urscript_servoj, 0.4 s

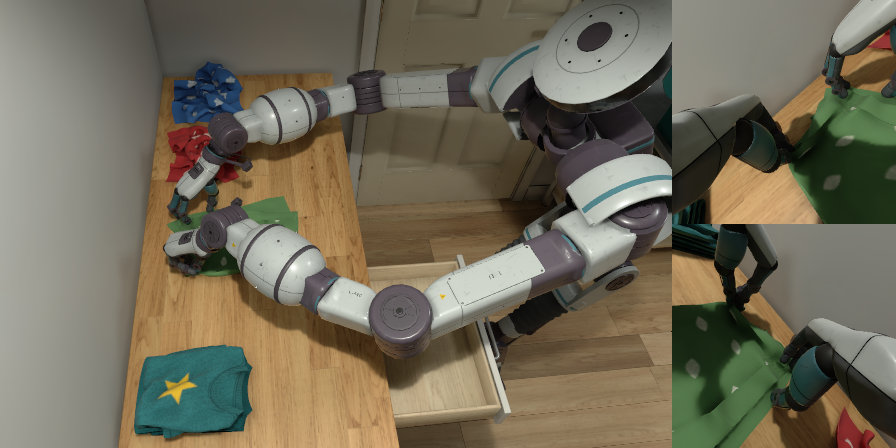R joints 81 40 -49 75 61 -54 -2, 922 -276 826, 7 4 -100, 90 42 8, 50, tips 22 22 153, 29 93 155, 6 93 155. L joints 104 14 -85 64 54 -54 41, 945 -86 842, 0 -1 -100, -95 31 0, 0, tips 21 -48 153, 30 -63 155, 7 -53 150. Torso joints 424. Base. Camera 801 720 2019, -17 -59 -79, -98 20 5
servoj([1.4122, 0.6993, -0.8506, 1.3141, 1.0660, -0.9494, -0.0405]) # right
rq_move(147) # right
set_thumb([0.022, 0.022, 0.153]) # right
set_index([0.029, 0.093, 0.155]) # right
set_middle([0.006, 0.093, 0.155]) # right
servoj([1.8151, 0.2358, -1.4900, 1.1175, 0.9392, -0.9500, 0.7107]) # left
rq_move(255) # left
set_thumb([0.021, -0.048, 0.153]) # left
set_index([0.030, -0.063, 0.155]) # left
set_middle([0.007, -0.053, 0.150]) # left
set_torso([0.424])
set_base([0.000, 0.000, 0.0000])

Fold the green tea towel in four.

servoj([1.4083, 0.6967, -0.8508, 1.3096, 1.0646, -0.9444, -0.0421]) # right
rq_move(146) # right
set_thumb([0.021, 0.022, 0.153]) # right
set_index([0.030, 0.093, 0.155]) # right
set_middle([0.006, 0.094, 0.155]) # right
servoj([1.8151, 0.2353, -1.4901, 1.1163, 0.9396, -0.9503, 0.7103]) # left
set_thumb([0.026, -0.084, 0.137]) # left
set_index([0.028, -0.037, 0.143]) # left
set_middle([0.007, -0.050, 0.148]) # left
set_base([0.000, 0.000, -0.0001])
